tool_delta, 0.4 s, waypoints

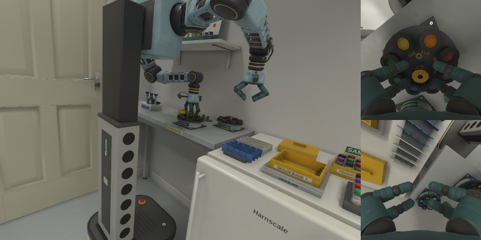R 302 82 761, 5 98 17, -96 0 27, 24, tips 18 -20 109, 19 20 109, -19 20 109, -19 -20 109. L 84 229 1001, 0 100 0, -22 0 97, 39, tips 19 27 111, 19 -28 112, -19 -27 112, -19 27 112. Base. Camera 1130, 3 25 97, 99 -11 0

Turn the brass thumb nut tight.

R500500500500500500499t500500500i500499500m500499500r500500500 L527607415500482514501t500501500i500499500m500499500r500500500 B500500500
